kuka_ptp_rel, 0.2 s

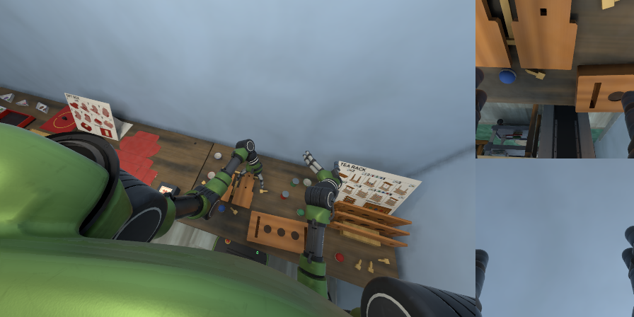R joints -7 -17 126 -45 -54 -47, 567 -217 1198, 94 19 -29, -13 97 20, 126, tips 0 -75 146, 12 74 147, -12 74 147. L joints -10 14 72 43 -99 108, 459 71 951, -38 2 -93, -4 -100 0, 126, tips 0 75 145, 12 -74 147, -12 -74 147. Torso joints 830. Base. Camera 102 20 1820, 48 17 -86, 33 -94 0

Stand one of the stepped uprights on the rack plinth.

R: PTP_REL {A1 -0.01, A2 -0.12, A3 0.13, A4 -0.02, A5 0.01, A6 0.03}
L: PTP_REL {A1 -0.02, A2 -0.12, A3 0.22, A4 0.00, A5 -0.03, A6 0.06}
SET_base({forward 22.7, left -7.3, turn_left 2.35})
